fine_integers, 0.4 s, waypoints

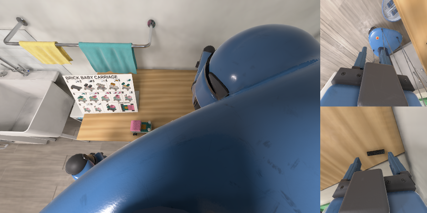R 379 -684 59, 0 1 -100, 49 -87 -1, 81. L 265 233 91, 0 0 -100, 0 -100 0, 40. Base. Head -38 66. Camera 78 -39 825, 32 -25 -91, -62 -78 0
37883,-68366,5894,-30300,-7889,-71,8142,26511,23310,9102,-31410,-26,-5,4038,0,0,0,-6705,11495

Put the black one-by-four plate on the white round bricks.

38114,-69053,5059,-30431,-7821,-66,8142,26473,23391,9087,-31409,-25,-3,4038,-5,5,2,-6698,11493
